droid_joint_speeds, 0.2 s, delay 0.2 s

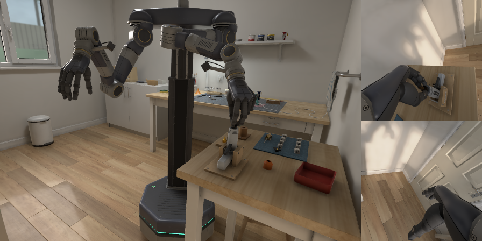R joints 57 35 -37 109 32 -98 -3, 473 -340 213, 0 0 -100, 100 0 0, 96, tips 15 -12 123, 21 106 124, 4 106 125, -13 107 122, -28 104 102. L joints -52 86 106 100 -53 -48 -52, 539 200 151, 0 -1 -100, -98 -20 0, 9, tips 15 -35 124, 24 -59 125, 5 -59 124, -10 -41 57, -22 -41 52. Torso joints 633. Base. Camera 1178 46 335, -96 -3 -28, -4 100 3

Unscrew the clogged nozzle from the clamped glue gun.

[0.00, 0.00, 0.00, 0.00, 0.00, 0.00, 0.00, 0.00, 0.000, 0.000, 0.000, 0.000, 0.000, 0.000, 0.000, 0.000, 0.000, 0.000, 0.000, 0.000, 0.000, 0.000, 0.000, -0.17, -0.14, -0.14, -0.31, -1.53, 0.03, 2.49, 1.00, 0.000, 0.000, 0.000, 0.001, 0.005, -0.003, 0.000, 0.000, 0.000, 0.000, 0.000, 0.000, 0.000, 0.000, 0.000, 0.000, 0.000, 0.000, 0.00]
